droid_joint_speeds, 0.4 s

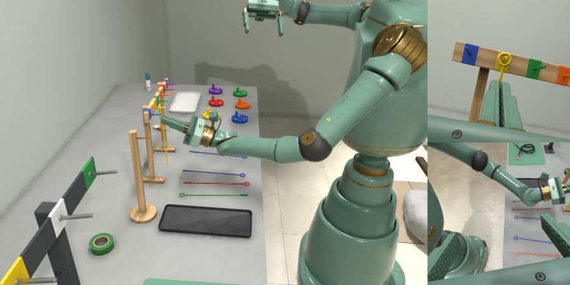R joints 87 35 -59 97 -87 94 -79, 435 -39 1231, -22 75 -62, 93 36 12, 110. L joints 40 27 -50 65 -75 -57 -32, 682 300 1018, 92 16 36, 17 -99 0, 2. Torso joints 377. Camera 286 1226 1508, 22 -84 -50, -97 -25 0

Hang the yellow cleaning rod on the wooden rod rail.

[0.00, 0.00, 0.00, 0.00, 0.00, 0.00, 0.00, 0.00, 0.02, -0.01, 0.00, -0.03, -0.01, 0.01, 0.02, 1.00, 0.000]
